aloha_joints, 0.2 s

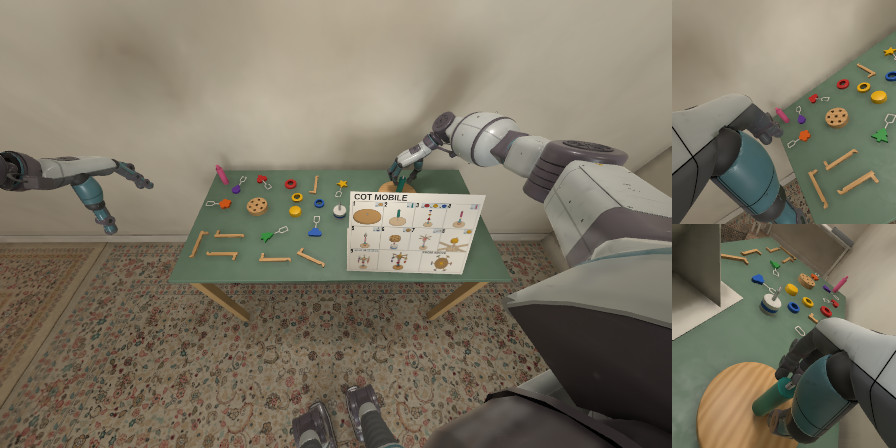R joints 75 54 -75 48 123 -70 -96, 728 -543 103, 1 1 -100, 25 97 1, 39, tips 21 29 153, 34 88 155, 9 88 154. L joints 59 66 -39 115 66 -68 17, 661 333 359, 1 0 -100, -92 39 0, 119, tips 22 14 152, 30 -130 154, 6 -130 154. Torso joints 530. Base. Head -20 54. Camera 146 -25 776, 55 -20 -81, -34 -94 0
[1.028, 1.155, -0.678, 2.000, 1.161, -1.181, 0.294, 1.00, 0.022, 0.014, 0.152, 0.030, -0.130, 0.154, 0.006, -0.130, 0.154, 1.313, 0.938, -1.316, 0.840, 2.153, -1.222, -1.678, 0.33, 0.021, 0.029, 0.153, 0.034, 0.088, 0.155, 0.009, 0.088, 0.154, 0.530, 0.000, 0.000, 0.000, -0.347, 0.944]

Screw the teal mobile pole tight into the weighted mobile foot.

[1.028, 1.154, -0.679, 1.998, 1.160, -1.180, 0.293, 1.00, 0.022, 0.014, 0.152, 0.030, -0.130, 0.154, 0.006, -0.130, 0.154, 1.310, 0.934, -1.315, 0.835, 2.151, -1.221, -1.680, 0.29, 0.021, 0.034, 0.152, 0.034, 0.085, 0.154, 0.009, 0.085, 0.153, 0.530, 0.000, 0.000, 0.000, -0.347, 0.944]
